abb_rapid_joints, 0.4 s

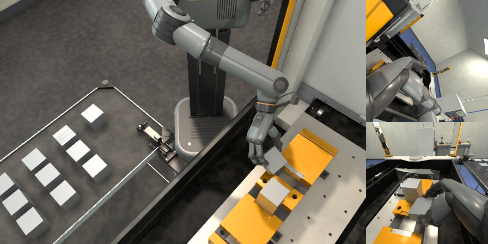R joints 107 12 -101 67 -118 70 -25, 639 147 1087, 49 38 -78, 61 -79 0, 54, tips 18 12 124, 26 79 125, 6 85 125, -14 43 57. L joints 11 136 69 142 -90 83 19, 336 66 1457, 85 -52 6, -52 -82 21, 96, tips 17 13 122, 29 -106 124, 6 -107 125, -18 -107 121. Torso joints 760. Camera 1063 -92 1987, -53 -3 -85, 2 100 -5
T_ROB_R: MoveAbsJ [106.8,11.9,-101.4,67.0,-118.1,70.2,-25.4], vmax, fine, tool0;
T_ROB_R: g_MoveTo 53.5;
T_ROB_R: Set_thumb [18.2,11.8,123.8];
T_ROB_R: Set_index [26.4,78.8,124.9];
T_ROB_R: Set_middle [5.6,84.9,124.9];
T_ROB_R: Set_ring [-13.6,43.1,56.5];
T_ROB_L: MoveAbsJ [10.7,135.7,69.5,142.3,-90.3,83.0,18.9], vmax, fine, tool0;
T_ROB_L: g_MoveTo 96.0;
T_ROB_L: Set_thumb [16.8,12.6,122.0];
T_ROB_L: Set_index [29.1,-105.9,123.5];
T_ROB_L: Set_middle [5.6,-106.9,124.6];
T_ROB_L: Set_ring [-18.0,-107.0,121.0];
Set_torso [760.0];

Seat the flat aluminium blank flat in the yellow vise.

T_ROB_R: MoveAbsJ [101.1,0.8,-100.3,47.6,-120.1,60.0,-36.4], vmax, fine, tool0;
T_ROB_R: g_MoveTo 38.6;
T_ROB_R: Set_thumb [19.2,41.8,117.8];
T_ROB_R: Set_index [25.4,68.2,123.5];
T_ROB_R: Set_middle [5.6,65.0,120.6];
T_ROB_R: Set_ring [-13.5,43.2,56.6];
T_ROB_L: MoveAbsJ [10.8,136.0,69.7,142.3,-90.1,83.0,19.0], vmax, fine, tool0;
